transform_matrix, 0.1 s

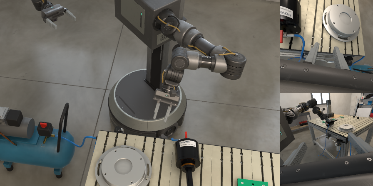R 476 -112 1048, -15 99 -7, 98 16 13, 110. L 394 571 921, 61 35 -71, 61 -78 13, 38. Camera 1070 1290 2277, -39 -50 -77, -80 60 2
right matrix: -0.144 0.978 -0.154 0.476 0.048 0.162 0.986 -0.112 0.988 0.135 -0.070 1.048; gripper: 0.110
left matrix: 0.514 0.607 0.607 0.394 0.513 -0.784 0.350 0.571 0.688 0.131 -0.714 0.921; gripper: 0.038

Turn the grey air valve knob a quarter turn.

right matrix: -0.144 0.977 -0.154 0.476 0.047 0.162 0.986 -0.112 0.988 0.135 -0.070 1.048
left matrix: 0.509 0.651 0.562 0.389 0.547 -0.750 0.373 0.567 0.665 0.118 -0.738 0.909
